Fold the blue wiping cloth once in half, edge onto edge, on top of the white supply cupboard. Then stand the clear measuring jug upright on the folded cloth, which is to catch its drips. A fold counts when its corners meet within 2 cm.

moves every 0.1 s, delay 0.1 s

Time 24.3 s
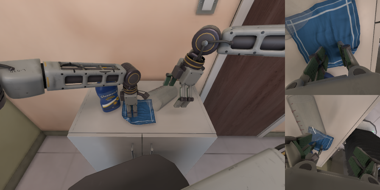C544 R534594346477597499524505403112e633525293 L489633356500600500507500400038e413543296

R506501544505488487500
R504503547506487487500
R503504548507487487500
R503505547507487487500
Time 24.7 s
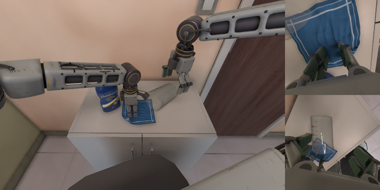C544 R538595366497600503543505410112e618511303 L489633356500600500507500400038e414543296

R503508543507487487500
R501515532506488488500e470498524
R498522520506489489500e480509523
R498523511506491491500e488515520
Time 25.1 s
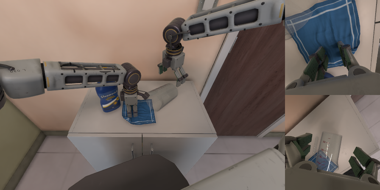C544 R539600382513598512559502420112e604506313 L489633356500600500507500400038e414543296

R498519505504493493500e493516516
R499509501503496496500e497510509
hold
hold
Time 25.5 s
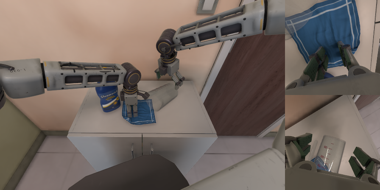C544 R538607384521596518567500425112e600511319 L489633356500600500507500400038e414543296

R500498499
R500500499
R499507497500501500500
R499515494
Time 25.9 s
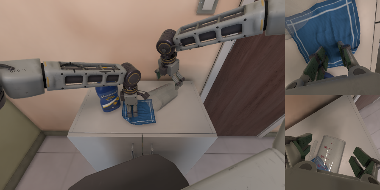C544 R538608384521596518566500425112e600512319 L489633356500600500507500400038e414543296

R499522493501501499500
R498525493
R497525494500501500500
R496521495
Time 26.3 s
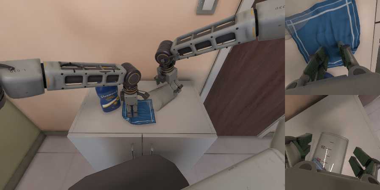C544 R537618382522596519565500424112e598513322 L489633356500600500507500400038e414543296

R496519496
R497517496
R498509497
hold
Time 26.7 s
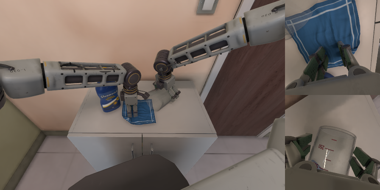C544 R536626381522596518565500424112e595515325 L489633356500600500507500400038e414543296

R499498499
R499498499500500500482
hold
hold
hold
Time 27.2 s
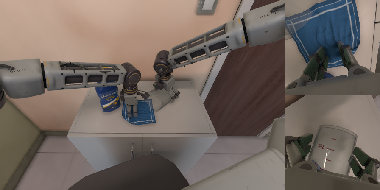C544 R536626381521596518565500424105e595515325 L489633356500600500507500400038e414543296

hold
R500499500
R500498500
R501495500
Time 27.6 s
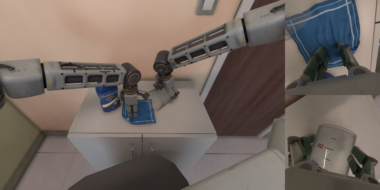C544 R536626381521596518565500424103e595515325 L489633356500600500507500400038e414543296

R503490501
R508483506
R513479510
R514479511
